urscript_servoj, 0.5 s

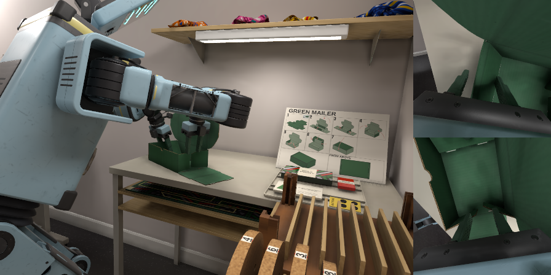R joints 106 29 -83 99 81 -82 -17, 514 -74 84, 4 18 -98, 100 -8 3, 46. L joints 95 36 -78 109 52 -84 65, 537 133 48, 36 -5 -93, -10 -99 1, 59. Torso joints 387. Base. Camera -254 -874 335, 72 68 -17, 69 -72 5
servoj([1.8556, 0.5049, -1.4462, 1.7196, 1.4189, -1.4356, -0.2945]) # right
rq_move(148) # right
servoj([1.6588, 0.6223, -1.3646, 1.8979, 0.9137, -1.4694, 1.1359]) # left
rq_move(118) # left
set_torso([0.387])
set_base([0.000, 0.000, 0.0000])

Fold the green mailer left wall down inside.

servoj([1.8406, 0.4998, -1.4603, 1.6990, 1.4160, -1.4344, -0.3027]) # right
rq_move(145) # right
servoj([1.6261, 0.6447, -1.3892, 1.9036, 0.8378, -1.4376, 1.1401]) # left
rq_move(152) # left
set_base([0.000, 0.000, 0.0001])
